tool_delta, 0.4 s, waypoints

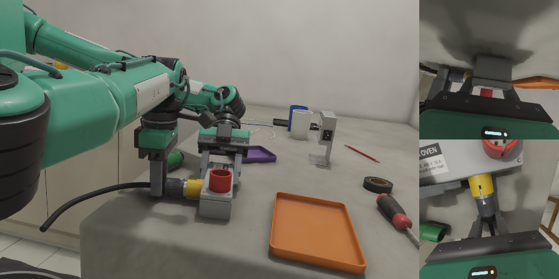R -77 263 575, 2 100 1, -11 2 -99, 29. L 42 258 612, -7 64 -76, 99 -2 -10, 56. Camera 1106, 2 27 96, 100 -8 0

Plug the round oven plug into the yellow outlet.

R513501499500502501471 L499486501508501505490
